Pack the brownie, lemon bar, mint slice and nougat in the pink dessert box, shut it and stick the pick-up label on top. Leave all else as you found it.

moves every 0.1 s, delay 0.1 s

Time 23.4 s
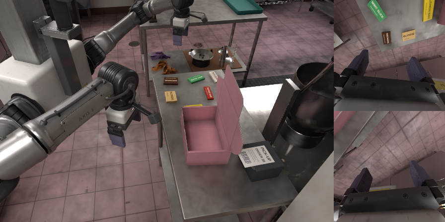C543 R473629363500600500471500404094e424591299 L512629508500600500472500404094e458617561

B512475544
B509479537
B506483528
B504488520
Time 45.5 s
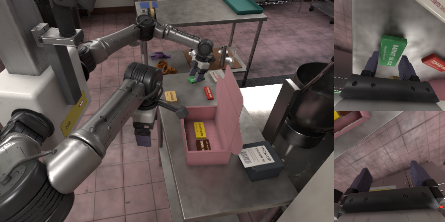C543 R484629363500600500486500401094e443591293 L538692516477596488546500411051e471629540

hold
hold
L500500500500500500497
hold
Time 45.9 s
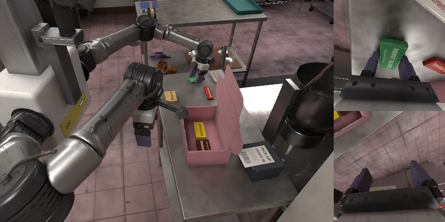C543 R484629363500600500486500401094e443591293 L538693516477596488546500411048e471629540

L500500500500500500497
hold
L500500500500500500497
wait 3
L500492500
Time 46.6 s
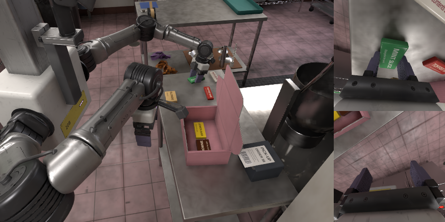C543 R484629363500600500486500401094e443591293 L538693516477596488546500411045e471629540

L500482500
L501467500
L500457499
L498455494500503500500
